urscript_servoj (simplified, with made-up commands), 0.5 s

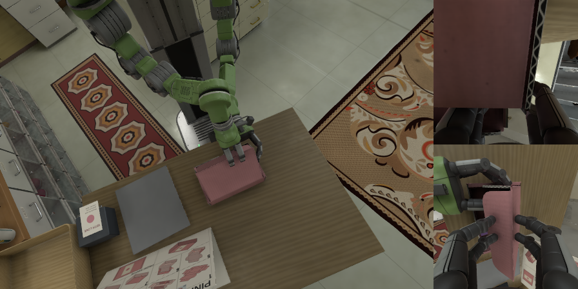R joints -26 12 75 38 41 -135 73, 594 14 1059, 34 0 -94, 94 0 34, 31, tips 18 -24 146, 18 23 146, -18 24 146, -18 -22 145. L joints -23 -25 38 86 -57 -32 -18, 616 86 982, 100 3 -6, -3 100 0, 0, tips 19 7 146, 18 -5 146, -18 -7 145, -18 5 146. Torso joints 709. Base. Camera 837 -42 1771, -39 2 -92, 37 92 -13
right: servoj([-0.4584, 0.2013, 1.3027, 0.6612, 0.7182, -2.3500, 1.2671])
right: rq_move(192)
right: set_thumb([0.018, -0.024, 0.146])
right: set_index([0.018, 0.023, 0.146])
right: set_middle([-0.018, 0.024, 0.146])
right: set_ring([-0.018, -0.022, 0.145])
left: servoj([-0.4013, -0.4395, 0.6659, 1.4964, -0.9917, -0.5601, -0.3126])
left: rq_move(255)
left: set_thumb([0.019, 0.007, 0.146])
left: set_index([0.018, -0.005, 0.146])
left: set_middle([-0.018, -0.007, 0.145])
left: set_ring([-0.018, 0.005, 0.146])
set_torso([0.709])
set_base([0.000, 0.000, 0.0000])

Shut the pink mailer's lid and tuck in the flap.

right: servoj([-0.4582, 0.1943, 1.2976, 0.6699, 0.7128, -2.3401, 1.2592])
right: rq_move(175)
right: set_thumb([0.018, -0.026, 0.146])
right: set_index([0.018, 0.027, 0.146])
right: set_middle([-0.018, 0.027, 0.146])
right: set_ring([-0.018, -0.027, 0.146])
left: servoj([-0.4024, -0.4461, 0.6799, 1.4936, -0.9692, -0.5684, -0.3309])
left: rq_move(254)
left: set_thumb([0.019, -0.016, 0.131])
left: set_index([0.018, 0.027, 0.123])
left: set_middle([-0.018, 0.025, 0.125])
left: set_ring([-0.018, -0.030, 0.122])
set_base([0.000, 0.000, -0.0001])
